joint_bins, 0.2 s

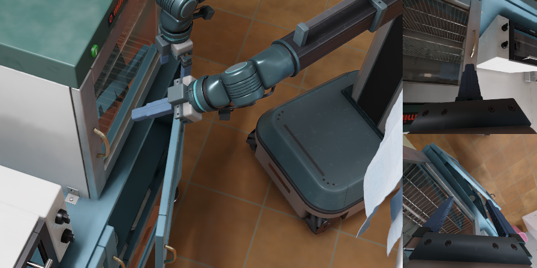R joints -14 141 201 0 -90 14, 771 14 1092, 0 0 -100, 0 100 0, 80. L joints 6 129 192 43 -53 -45, 925 135 1191, 65 -48 -58, 48 86 -17, 0. Torso joints 842. Camera 1259 800 2308, -32 -43 -85, -85 52 6

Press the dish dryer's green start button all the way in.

128 128 128 128 128 128 255 131 128 127 164 131 93 0 128
